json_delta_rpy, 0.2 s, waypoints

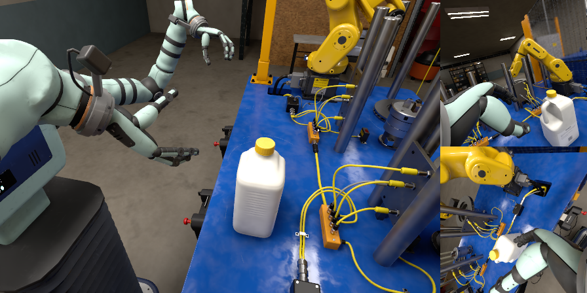R 456 39 1310, 50 86 -12, 37 -33 -87, 81, tips 13 -10 103, 18 89 104, 3 90 105. L 420 448 1282, 26 -58 -77, -93 6 -35, 48, tips 13 -13 105, 18 -71 106, 3 -76 105. Camera 581 -273 1521, -16 78 -61, 98 21 2

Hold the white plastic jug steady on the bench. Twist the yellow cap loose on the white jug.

{"right": {"position": {"x": 4.8, "y": 5.4, "z": -26.3}, "rotation": {"roll": 7.9, "pitch": 12.2, "yaw": -3.7}}, "left": {"position": {"x": 28.3, "y": -22.0, "z": -18.8}, "rotation": {"roll": 8.1, "pitch": -2.4, "yaw": -11.7}, "grip": 0.85, "thumb": {"thumb_x": -0.4, "thumb_y": 13.8, "thumb_z": -1.1}, "index": {"index_x": 0.0, "index_y": -9.3, "index_z": -1.3}, "middle": {"middle_x": 0.1, "middle_y": -4.1, "middle_z": 0.0}}}
